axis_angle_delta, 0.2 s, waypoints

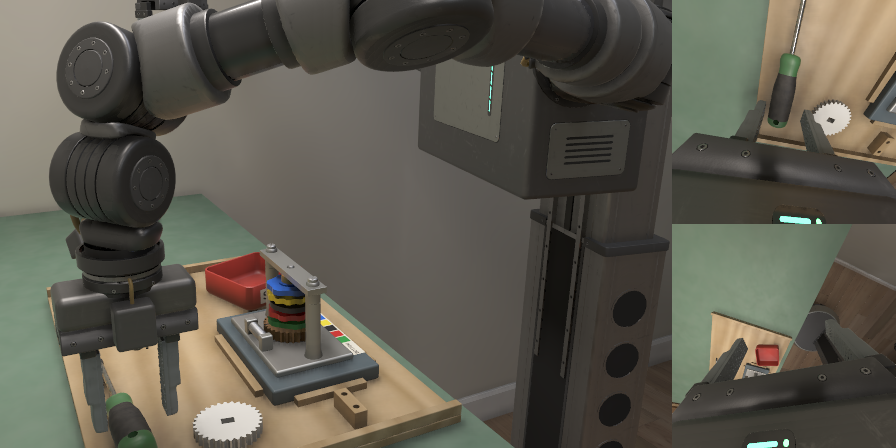R 530 -240 1168, 0 0 -100, -71 -70 0, 110. L 617 356 904, 1 0 -100, -98 -19 -1, 50. Camera 589 906 1239, -26 -92 -30, -96 27 0

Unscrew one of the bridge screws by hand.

right position: 0.0 0.0 0.0
left position: -0.5 -0.2 2.8; rotation: 0.00 0.00 -1.00 21.2; gripper: 2.0
